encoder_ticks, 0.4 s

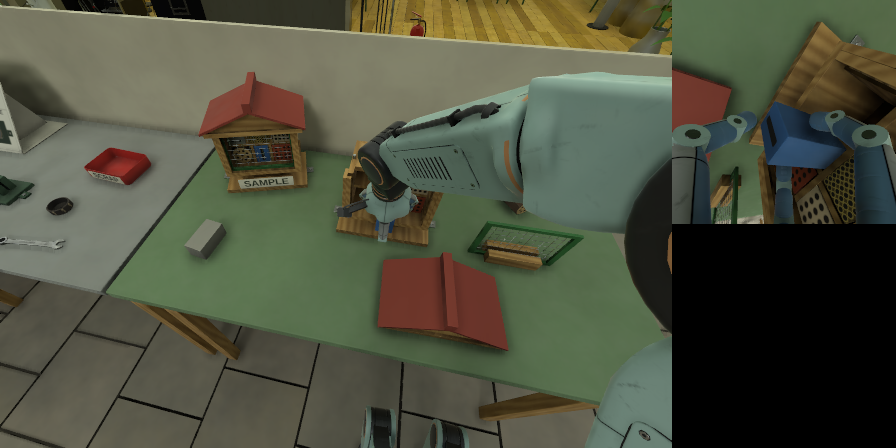R joints -28 13 106 -29 39 49, 474 189 111, 34 -8 -94, 94 -1 34, 62, tips 0 -40 147, 33 19 147, -33 19 146. Torso joints 157. Base. Camera 55 224 600, 61 12 -79, 19 -98 0
1729,2195,3250,1716,2494,2605,62,0,-40,147,33,19,147,-33,19,146,157,0,0,2048

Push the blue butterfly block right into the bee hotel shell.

1715,2171,3291,1698,2485,2637,62,0,-41,147,33,19,147,-34,19,146,157,0,0,2048
